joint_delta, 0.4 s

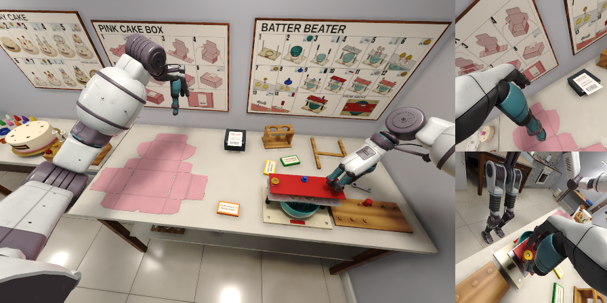R joints 72 71 -77 102 117 -79 -90, 504 -360 207, 1 0 -100, -42 91 -1, 36, tips 21 30 153, 34 87 154, 9 86 154. L joints 53 39 -26 103 39 -92 28, 743 286 348, 0 0 -100, -100 0 0, 119, tips 21 13 152, 30 -130 154, 6 -130 154. Torso joints 569. Base. Camera 106 9 749, 68 8 -73, 12 -99 0

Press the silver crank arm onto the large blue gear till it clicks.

R549480504435520393428497t501501500i500498500m500498500 L503498499498499500499500 B500500500
